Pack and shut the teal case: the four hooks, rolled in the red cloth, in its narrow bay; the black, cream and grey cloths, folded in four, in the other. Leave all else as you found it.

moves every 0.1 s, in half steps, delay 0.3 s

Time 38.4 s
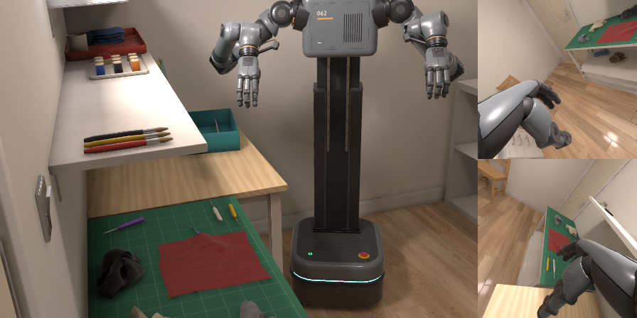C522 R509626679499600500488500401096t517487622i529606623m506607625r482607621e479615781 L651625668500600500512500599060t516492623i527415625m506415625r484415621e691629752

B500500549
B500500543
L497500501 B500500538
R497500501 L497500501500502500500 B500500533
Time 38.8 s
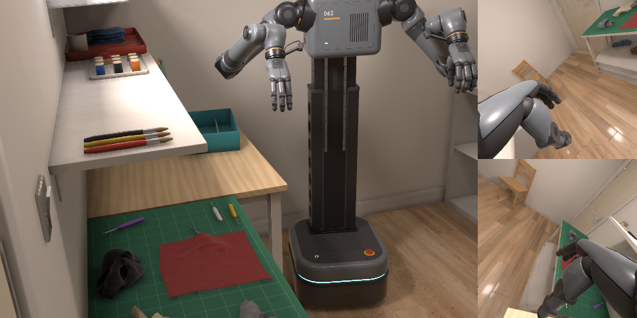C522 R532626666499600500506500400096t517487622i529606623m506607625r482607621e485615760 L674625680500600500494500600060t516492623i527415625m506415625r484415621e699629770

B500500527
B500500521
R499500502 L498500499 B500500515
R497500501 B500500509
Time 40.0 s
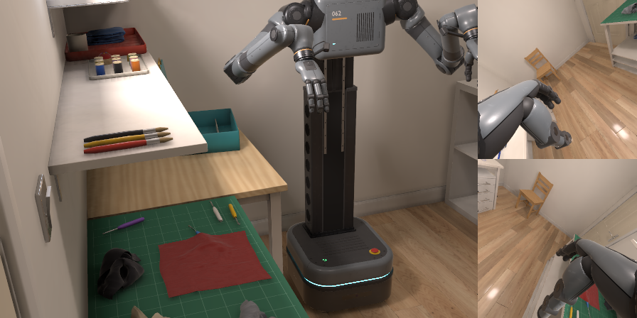C522 R554626653499600499521499402096t517487622i529606624m506607625r482607621e494615738 L692624688500600500480500598060t516492623i527415625m506415625r484415621e704629784

B545500499
B549500499
B554500499
B558500499
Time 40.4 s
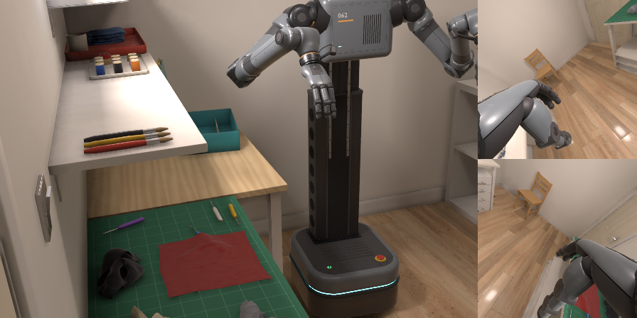C522 R557626638499600499521499402096t517487622i529606624m506607625r482607621e497615724 L695624672500600500480500598060t516492623i527415625m506415625r484415621e707629770

B561500499
B564500499
B567500499
B569500500
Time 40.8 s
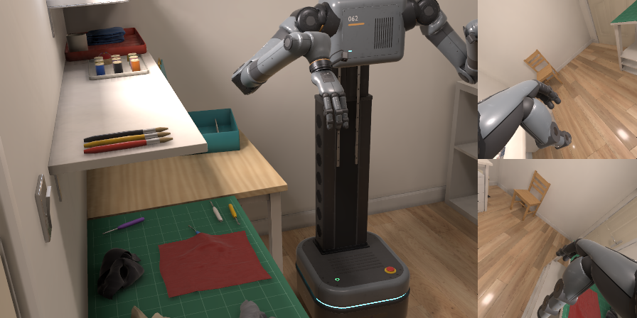C522 R562626614499600499520500402096t517487622i529606623m506607625r482607621e502615701 L700625648500600500480500598060t516492623i527415625m506415625r484415621e712629747

B570500500
B571500499
B571500499
B572500499
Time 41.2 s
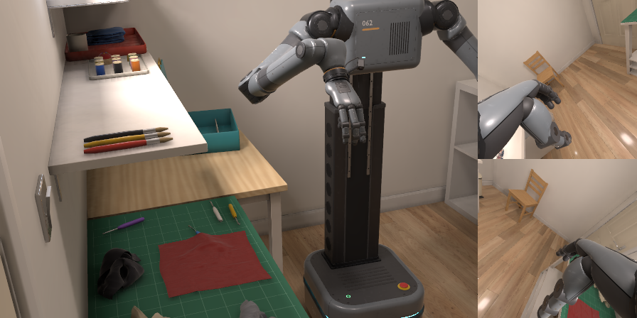C522 R568626584499600499520500402096t517487622i529606623m506607625r482607621e508615672 L706625618500600500480500598060t516492623i527415625m506415625r484415621e718629717

B571500499
B570500499
B567500499
B565500499
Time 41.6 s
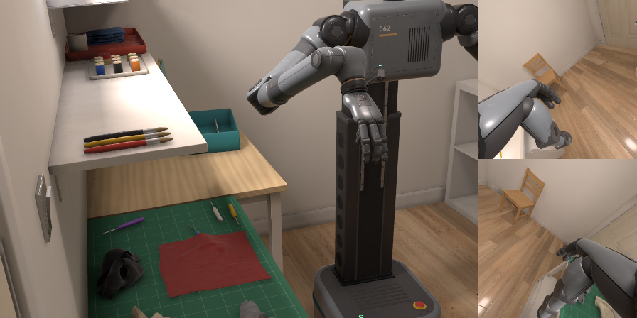C522 R574626553499600499520500402096t517487622i529606623m506607625r482607621e514615641 L712625587500600500480500598060t516492623i527415625m506415625r484415621e724629686

B562500499
B559500500
B554500500
B550500500
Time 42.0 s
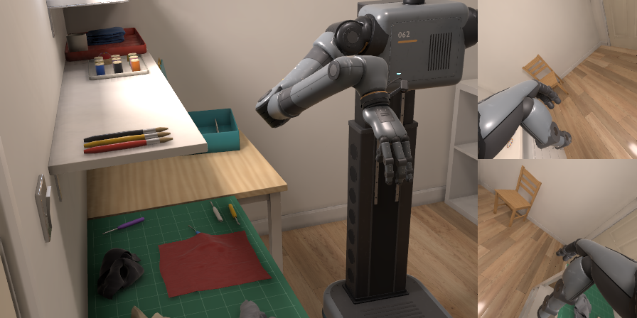C522 R579626524499600500520500402096t517487622i529606624m506607625r482607621e520615612 L718625557500600500481500598060t516492623i527415625m506415625r484415621e730629656

B546500499
B541500499
B535500499
B530500500
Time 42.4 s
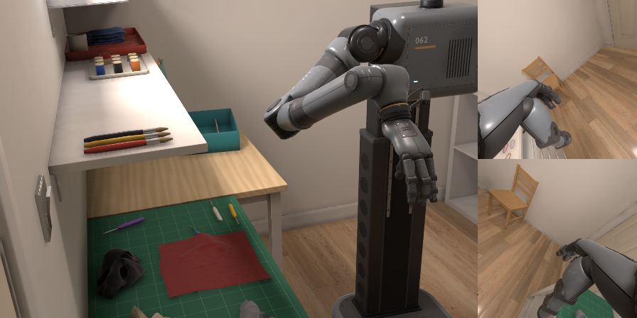C522 R584626500499600500520500402096t517487622i529606623m506607625r482607621e525615588 L722625534500600500481500598060t516492623i527415625m506415625r484415621e735629632

B523500500
B517500500
B511500500
L499498504 B505500500
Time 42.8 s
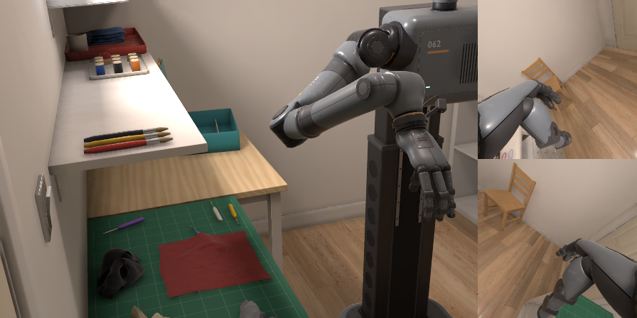C522 R586626486499600500519500402096t517487622i529606623m506607625r482607621e528615572 L725625519500600500481500598060t516492623i527415625m506415625r484415621e738629616

hold
hold
B500500499
B501500495
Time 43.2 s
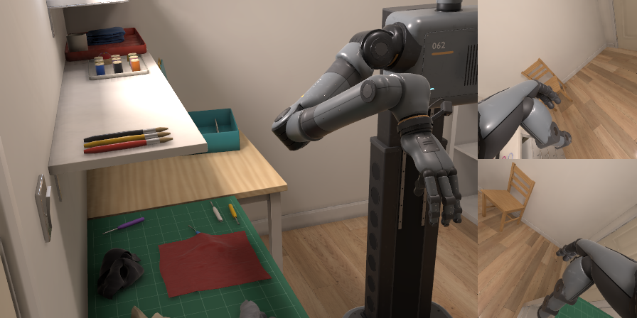C522 R587626482499600500519500402096t517487622i529606623m506607625r482607621e529615567 L726625515500600500481500598060t516492623i527415625m506415625r484415621e739629610

B502500488
B503500479
R497500501 B504500472
L496498499 B505500465
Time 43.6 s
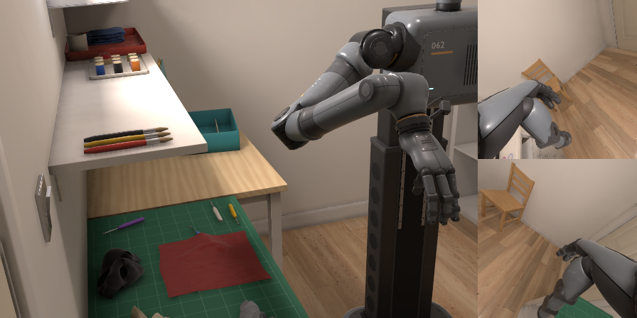C522 R586626482499600499519500402096t517487622i529606623m506607625r482607621e528615568 L725625514500600500482500598060t516492623i527415625m506415625r484415621e739629610

R497500501 B506500459
B506500454
B507500448
B508500443
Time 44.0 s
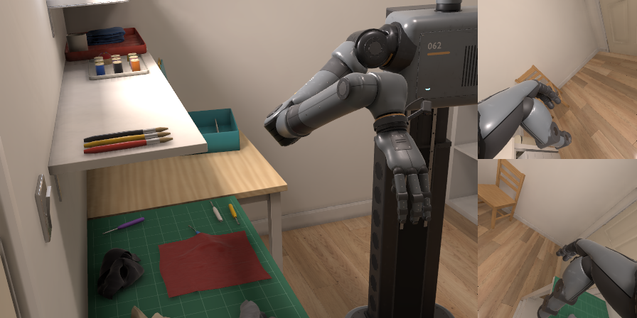C522 R573626486499600500510500400096t517487622i529606623m506607625r482607621e524615574 L714625504500600500491500600060t516492623i527415625m506415625r484415621e737629600

R499500502 L498500499 B509499437
R497500501 B509499433
B510499428
B511499426
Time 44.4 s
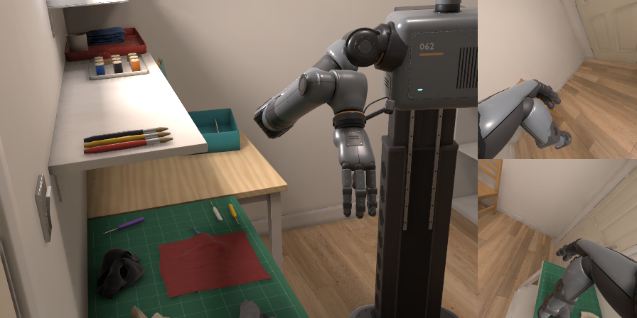C522 R551626494499600500493500400096t517487622i529606623m506607625r482607621e518615589 L694625489500600500507500600060t516492623i527415625m506415625r484415621e732629581

B511499422
B511499420
R499500502 B512499418
B512499417
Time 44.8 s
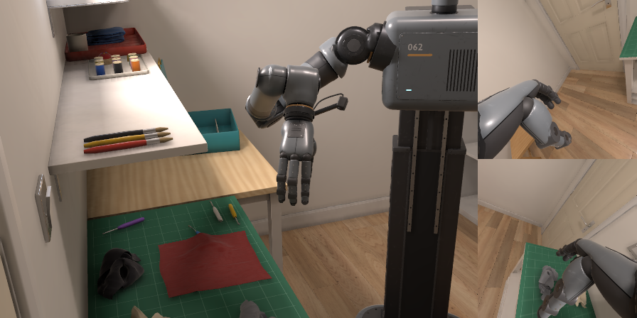C522 R524626511499600500471500404096t517487622i529606623m506607625r482607621e513615610 L662625475500600500529500596060t516492623i527415625m506415625r484415621e720629556

B511499417
L499500502 B511499417
B512499417
B512499419
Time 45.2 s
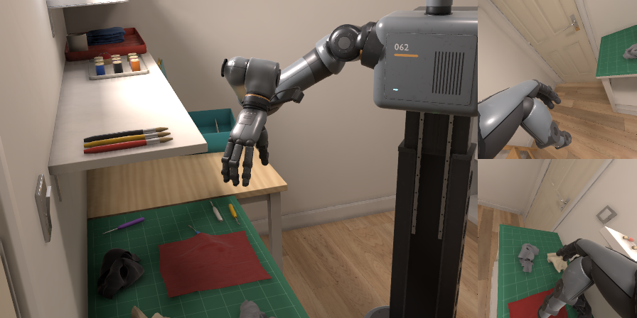C522 R499626536499600500448500414096t517487622i529606623m506607625r482607621e513615635 L623625467500600500552500585060t516492623i527415625m506415625r484415621e700629531

B511499421
B510499425
B510499428
B510499432
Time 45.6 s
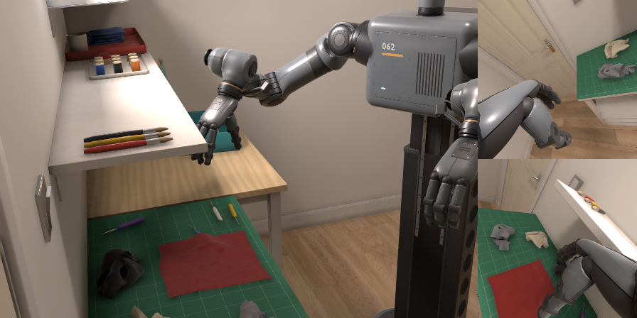C522 R481626568499600500429500430096t517487622i529606623m506607625r482607621e519615660 L584625469500600500572500570060t516492623i527415625m506415625r484415621e674629512

B509499436
R501500498 L501500498 B508499441
B508499446
B507499452
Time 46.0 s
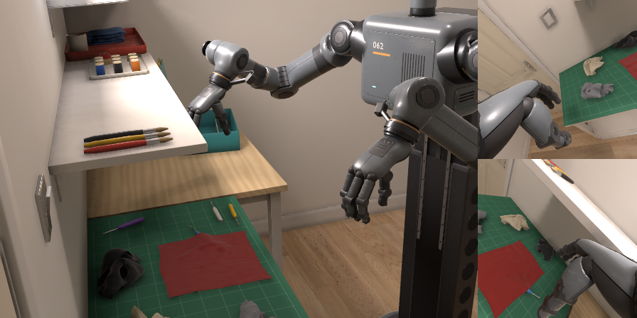C522 R472626598499600500415500447096t517487622i529606623m506607625r482607621e530615680 L551625479500600500585500552060t516492623i527415625m506415625r484415621e648629501

L503500499 B506499458
B505499465
R501498498 B504499471
B503499478
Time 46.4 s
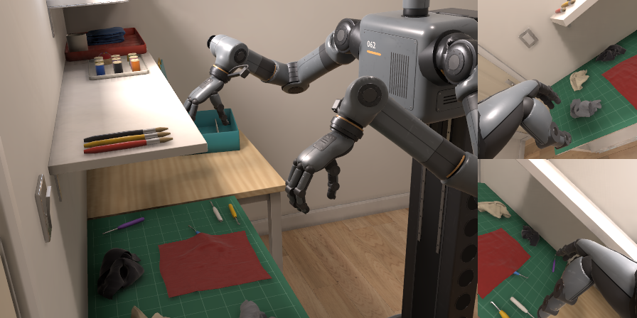C522 R470626621499600501408500462096t517487622i529606623m506607625r482607621e541615693 L529625491500600500593500538060t516492623i527415625m506415625r484415621e627629496

R499500497 B502499485
L504498498 B501499492
hold
L501500498
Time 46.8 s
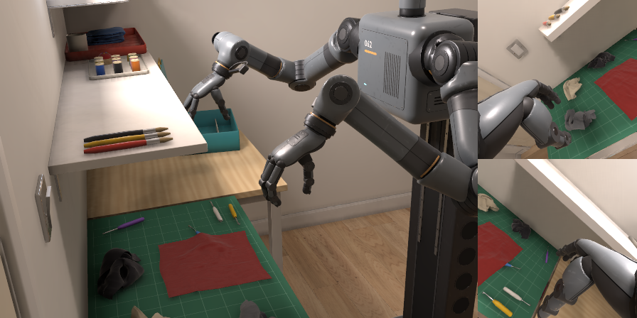C522 R470626632499600501405500470096t517487622i529606623m506607625r482607621e548615700 L518625498500600500595500530060t516492623i527415625m506415625r484415621e615629496

hold
hold
R502508497t500502501i500498501m500498500r500498500 L502506504500502500500 B500500500
R507518493500498500500t500504501m500499500r500495500e505492511 L504512508500506500500t500499500i500501500m500501500r500501500
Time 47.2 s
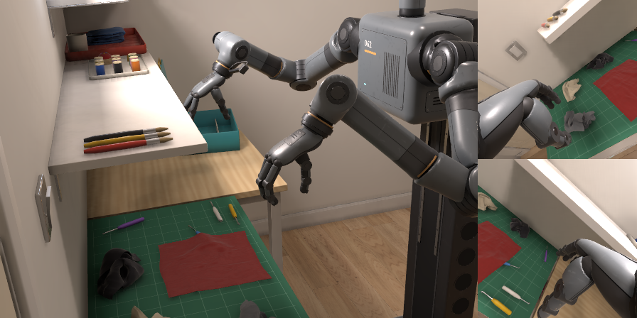C522 R470626633499600501404500470096t517487622i529606623m506607625r482607621e549615700 L517625499500600500596500529060t516492623i527415625m506415625r484415621e614629496

R511526488500496500500t500515504i500492503m500496501e507482519 L505518511500508500500
R513530484500494500500t500502501i500497501m500496500r500497500e508482517 L506520513500510500500t500498500i500500499m500501500
R514536483t500502500i500495500m500496500r500496500e511496509 L508524517500512500500t500499500i500501500
R517540482498494499500t500500499i500498499m500496499r500495500 L507528519500514500500t500499500r500501500
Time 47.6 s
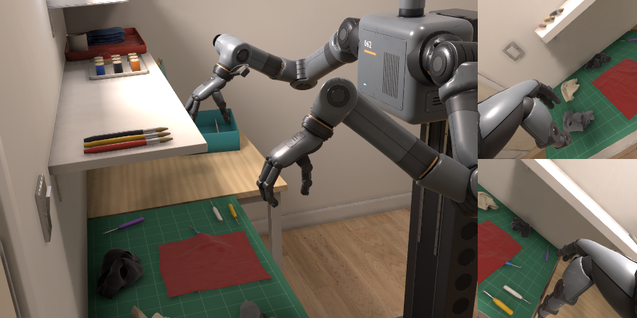C522 R471629632499600501405500469096t517490623i529604624m506606625r482603621e549614701 L518627500500600500596500526060t516491623i527416625m506416625r484415621e615630496

R519544479498492499500t500502500i500499499m500496500r500495500 L508532520500514500500
R518548476500494500500t500504500i500499498m500495500r500495500e506492509 L509534523502516501500t500499500
R518552476500494500500t500505500i500499498m500495500r500496500 L510536524502516501500m500501500
R521552476500492500500t500506499i500496498m500495500r500495500 L512538522500518500500t500499500r500501500
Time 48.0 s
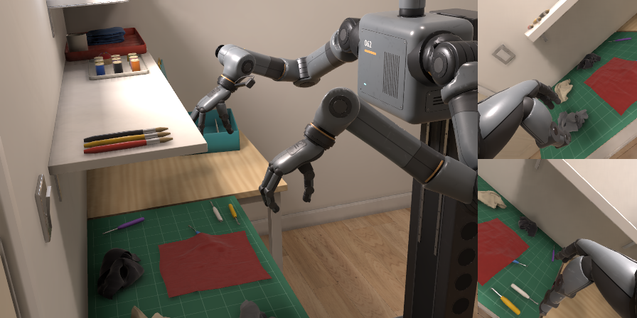C522 R474637628500600500406500465086t517495624i528595627m506600624r483598621e551613703 L519632504500600500599500517058t517490623i527416625m506416625r484416621e619631498

R522554474500492500500t500500499i500500499m500495500r500496500e504498505 L510538524500518500500i500501500
R522556474500492500500t500503499i500497499m500495500r500495500e499494504 L510538524500518500500i500501500r500501500
R521556476498492499500t500504500i500496500m500495500r500496500 L510540524500518500500t500499500i500501500m500501500
R522556474498492499500i500495500m500495500r500495500e503510495 L509540526500518500500r500501500
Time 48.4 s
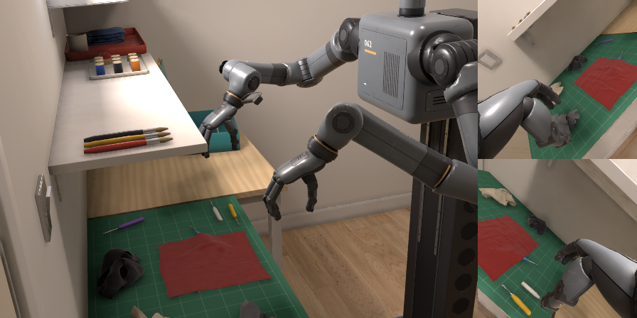C522 R478648623500600501408500460075t517502624i528592625m506594624r483592621e553613704 L522641509500600500600500504057t517490623i527417625m506417625r484417621e625632500

R522556474500492500500t500505500i499495500m500495500r500496500e502510494 L509538526500518500500t500495500i500502500m500501500
R519554475499492502500t500505500i500495500m500495500r500495500e499508494 L510538524500518500500t500499500i500501500r500501500
R518550476499494502500i500495500m500495500r500496500e500510493 L512536522502518501500m500501500
R519548479500494500500t500504500i500495500m500495500r500495500 L510534521502516501500t500500501r500501500
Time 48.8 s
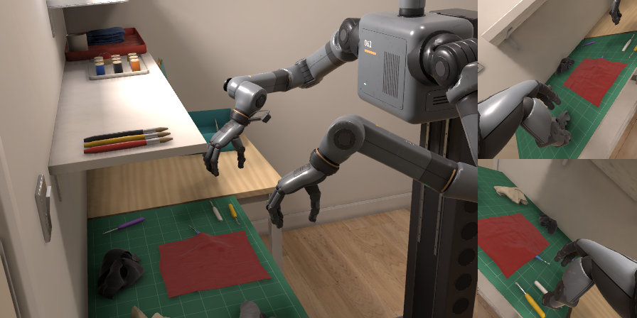C522 R483661617500600501411500454066t517505624i527587625m506588625r484587621e553614704 L524649514500600500599500490055t517489623i527418625m506418625r484418621e631633502

R519546479498492499500t500504500i500495500m500495500r500496500e496508492 L508532520500514500500t500501500i500501500m500501500
R518542481500494500500t500504500i500495500m500495500r500495500e489500495 L508530520500514500500t500499500r500501500
R514536483500496500500t499504500i500495500m500495500r500495500e493504493 L508526517500512500500m500501500
R511532483500496500500t499504500i500495500m500495500r500495500 L506522513500510500500r500501500
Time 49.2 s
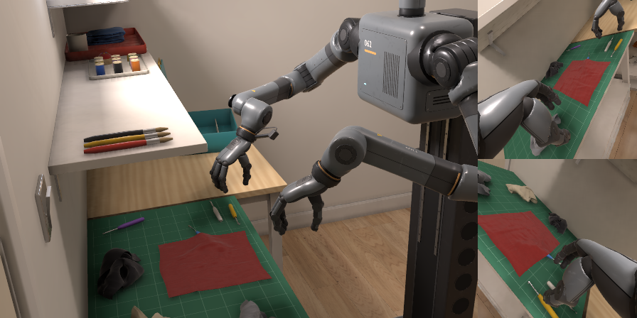C522 R487672611500600500414500450055t517510624i527581625m506582625r484581621e553616702 L526658519500600500597500477053t517487624i527419625m506418625r484419621e635633503

R511526488500496500500t500504500i500496500m500495500r500496500 L505518511500508500500i500501500m500501500
R508518491500496500500t500504500i500497500r500497500 L505514511500508500500
R505510496t500504500 L503508507
Ri500498500m500499500
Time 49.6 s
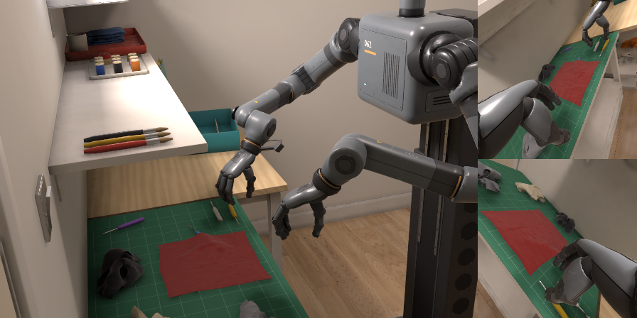C522 R490680607500600500416500446044t517515624i526575625m506576625r485575621e551618700 L527663523500600500595500469051t517487624i527419625m506419625r484419621e637633503

Rt501508499i500495499m500497499
Rt500502500i500501500m500501500
Ri500502500m500501500 B501500500
B509500500
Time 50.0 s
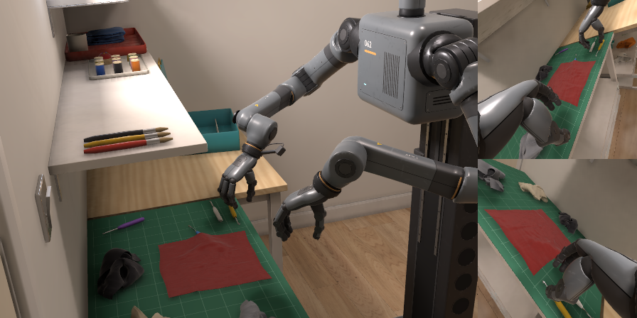C522 R491682607500600500416500445037t517519624i526572625m506573625r485573621e552619699 L528665524500600500594500466051t517487624i527420625m506420625r484420621e637632503

R500502500 B523500500
B538500501
B548500502
B552500503
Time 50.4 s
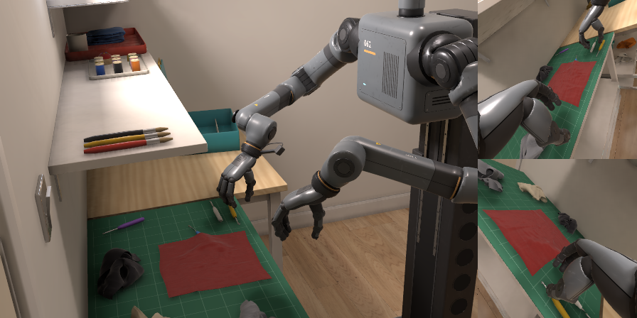C522 R489681607499600500416500446036t517521624i526573624m506573624r485573621e550619699 L526664524499600499594501466051t517487624i527420625m506420625r484420621e636632503

B549500502
B539501502
B525500501
hold
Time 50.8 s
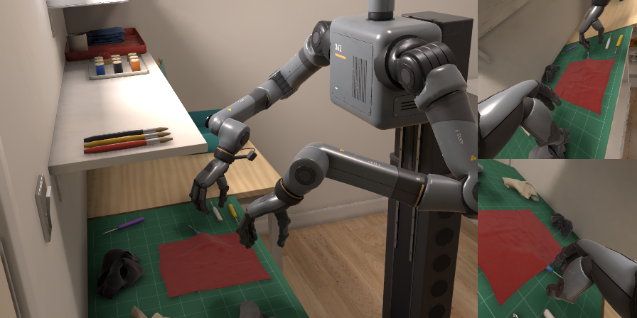C522 R467683600500600500416500446036t517521624i526573624m506573624r485573621e532619693 L504665517500600500594500466051t517487624i527420625m506420625r484420621e617632497

hold
hold
hold
hold
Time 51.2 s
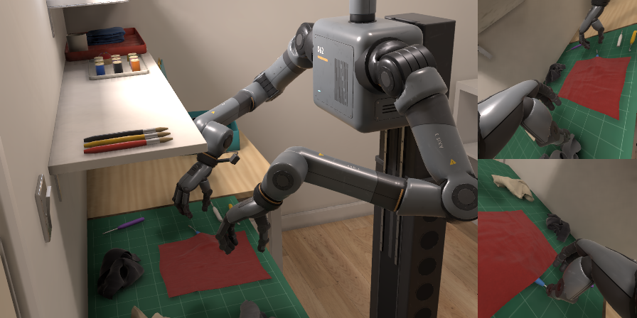C522 R459683597500600500416501445036t517521624i526573624m506573624r485573621e520619690 L496665514500600500594500466051t517487624i527420625m506420625r484420621e606632494

hold
hold
hold
hold
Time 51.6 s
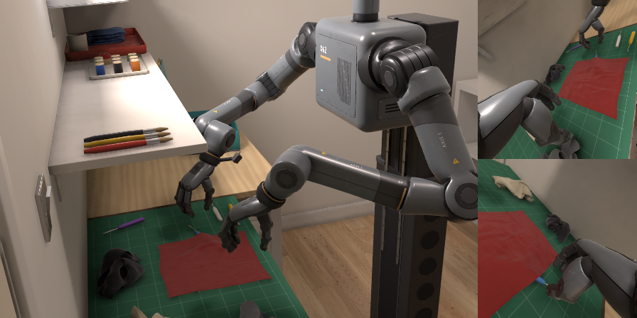C522 R460682597500600500416500445036t517521624i526573624m506573624r485573621e521619690 L496665514500600500594500466051t517487624i527420625m506420625r484420621e606632494

hold
R496510499t500501500
R496520499i500499500m500499500r500499500
R494526498500502500500t500504499
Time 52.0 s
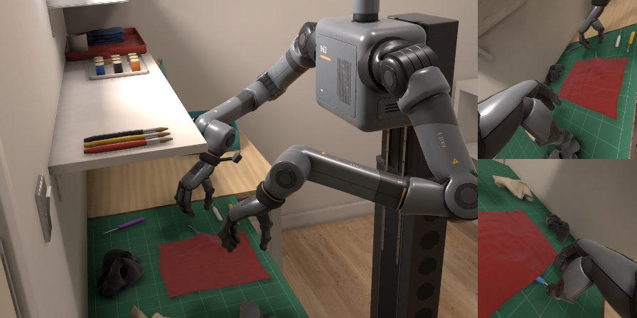C522 R460682598500600500416500445036t517521624i526573624m506573624r485573621e521619690 L497665515500600500594500466051t517487624i527420625m506420625r484420621e606632494

R494528498t500501500r500499500
R496532499500502500500t500503500
R496530499t500506500i500497500m500499500r500499500
R497526501t500501500i500499500m500500501
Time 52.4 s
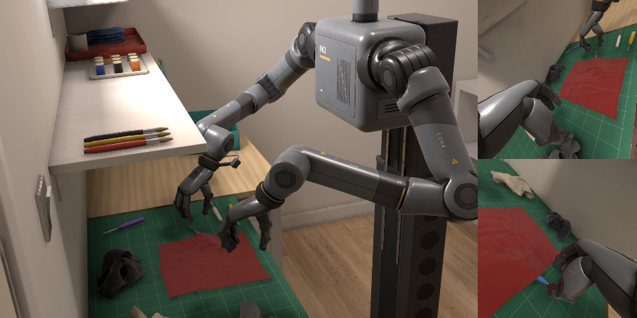C522 R459687597500600500416500446033t517523623i526573624m506572624r485572621e521620689 L496665515500600500594500466051t517487624i527420625m506420625r484420621e606632494

R499524502t500497500m500499500
R502524501
R503524499t500498500
R501520498i500499500
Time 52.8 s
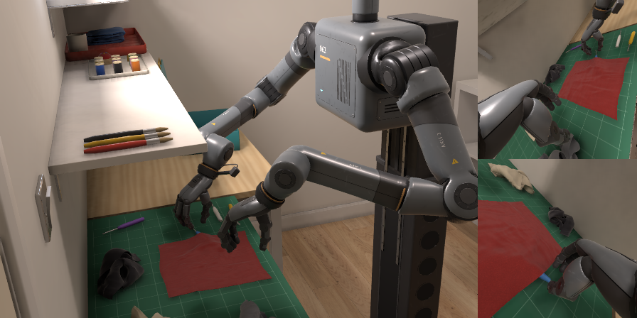C522 R458693597500600500415500447029t517526623i526571624m506572625r485572621e521622687 L496665515500600500594500466051t517487624i527420625m506420625r484420621e606632494

R500518500i500501500r500499500
R499514502t500504500i500499500m500499500
R500510500t500501500
R500506500t500503500i500498500r500495500
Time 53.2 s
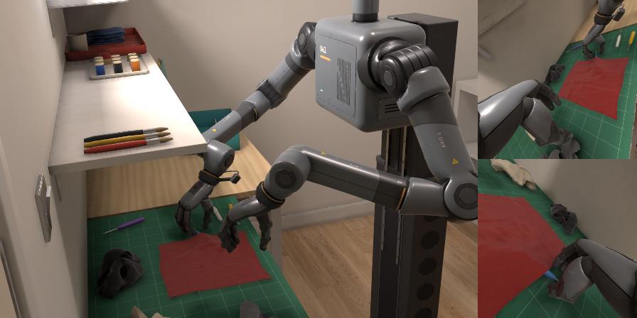C522 R458698597500600500415500447032t517523623i526571624m506571624r485571621e521624685 L496665515500600500594500466051t517487624i527420625m506420625r484420621e606632494

Rt500498500i500500501r500501500
Rr500501500
Ri500501500
Rt500502500i500496499m500498500r500497500
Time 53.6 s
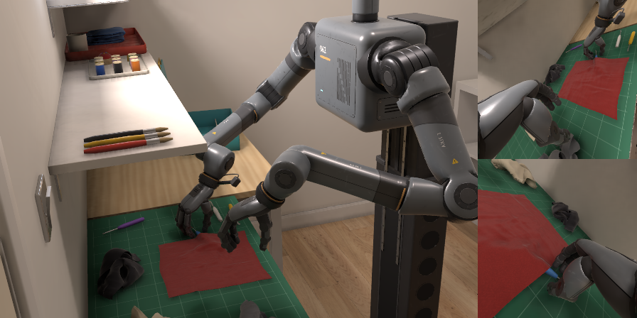C522 R458700597500600500415500447029t517525623i526570624m506570624r486568621e521625685 L496665515500600500594500466051t517487624i527420625m506420625r484420621e606632494

Rt500504500i499494499m500496500r500495500
Rt500504500i500495500m500496500r500495500
Rt500504500i500496500m500496500r500495500
Rt500504500i500496500m500495500r500495500
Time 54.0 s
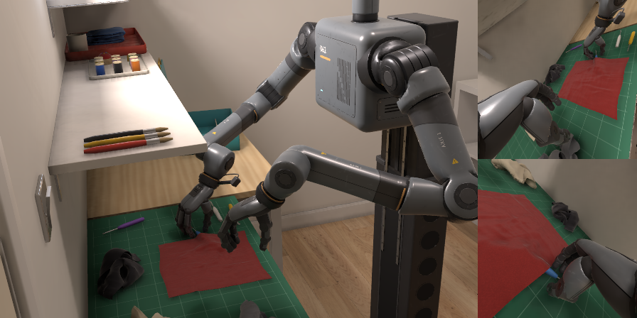C522 R458700597500600500415500447028t517524623i525568624m506569624r485569621e521625685 L496665515500600500594500466051t517487624i527420625m506420625r484420621e606632494

Rt500504500i500496500r500495500
Rt500504500i500496500m500495500r500495500
Rt500504500i500496500m500495500r500495500
Rt500504500i500496500m500495500r500495500
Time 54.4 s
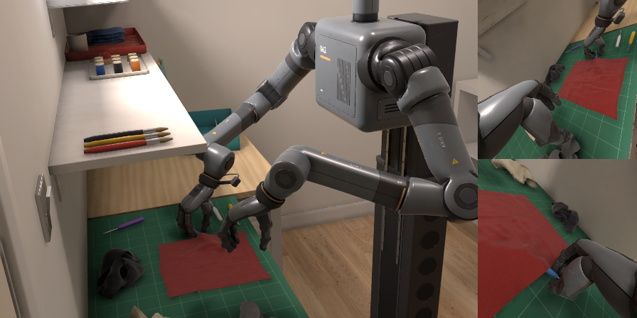C522 R458700597500600500415500447018t517528624i525562624m506564624r486562621e521625685 L496665515500600500594500466051t517487624i527420625m506420625r484420621e606632494

Rt500505500i500496500m500495500r500495500
Rt500503500i500501500m500495500r500495500
Ri500499500m500499500
Rt500506498i500497499m500500499
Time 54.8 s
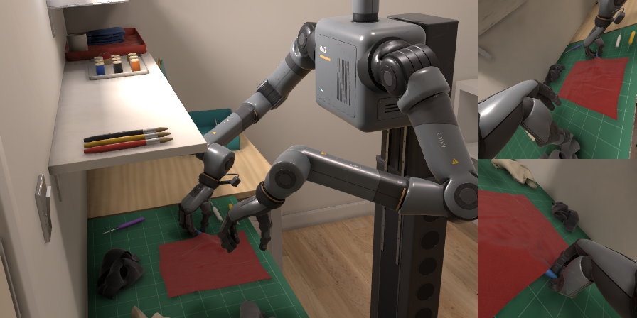C522 R458700597500600500415500447010t517532624i525558625m506558625r487556621e521625685 L496665515500600500594500466051t517487624i527420625m506420625r484420621e606632494

Rt501510497i499494498m500499498
Rt501512496i499493497m500498498r500498499
Rr500497499
Rm500497500
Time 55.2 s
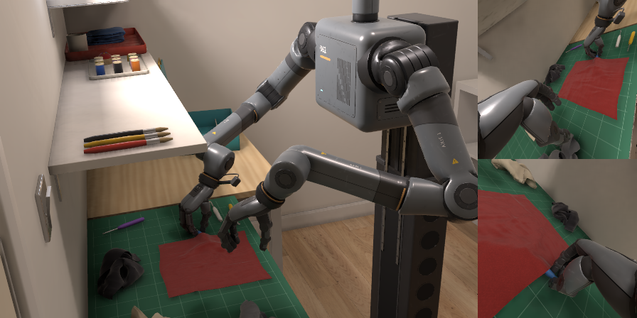C522 R458700597500600500415500447008t517533624i525558625m506557625r487553621e521625685 L496665515500600500594500466051t517487624i527420625m506420625r484420621e606632494

hold
Ri499493498
hold
R496500507
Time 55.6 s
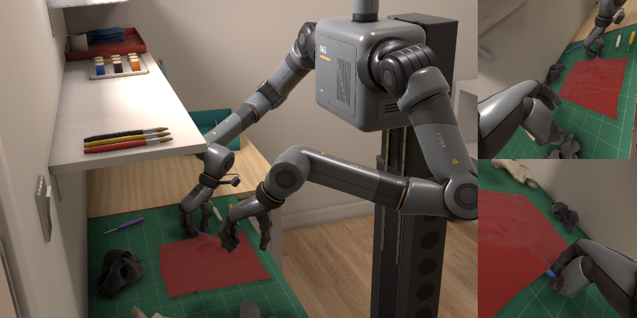C522 R458700597500600500415500447007t517534623i524558624m506556624r487552621e521625685 L496665515500600500594500466051t517487624i527420625m506420625r484420621e606632494

R490500515
R486500522e484478513
R482500527e483474515
R480498530
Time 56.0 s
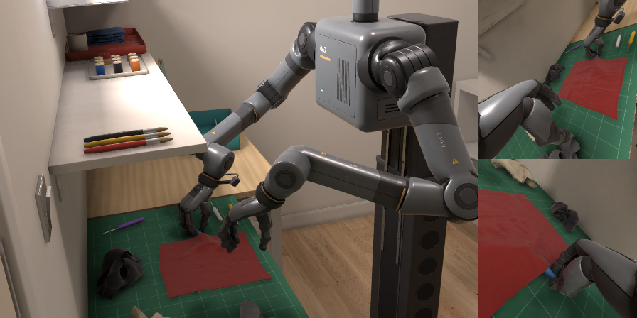C522 R457700598500600500415500447007t517534623i524558625m506556625r487552621e521624685 L496665515500600500594500466051t517487624i527420625m506420625r484420621e606632494

R481498528
R481498528
R478498529e488476511
R480500530e481470511
